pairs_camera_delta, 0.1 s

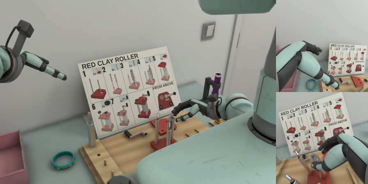R 134 80 840, -86 48 16, -9 -45 89, 34, tips 12 16 105, 17 62 106, 3 62 105. L -195 -51 556, 63 25 74, 65 36 -67, 81, tips 13 10 103, 18 -89 104, 3 -90 105. Base. Camera 614, 0 -88 -48

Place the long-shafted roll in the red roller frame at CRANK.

R: position x=-31 y=-12 z=-10 rotation rx=+0.5 ry=+1.7 rz=+1.2 grip=+7 thumb thumb_x=+0 thumb_y=-3 thumb_z=+0 index index_x=+0 index_y=+4 index_z=+0 middle middle_x=+0 middle_y=+4 middle_z=+0 | L: position x=+0 y=+0 z=+0 rotation rx=+0.0 ry=+0.0 rz=-0.1 thumb thumb_x=+0 thumb_y=+0 thumb_z=+0 index index_x=+0 index_y=+0 index_z=+0 middle middle_x=+0 middle_y=+0 middle_z=+0 | base forward=+0 left=+0 turn_left=+0.0
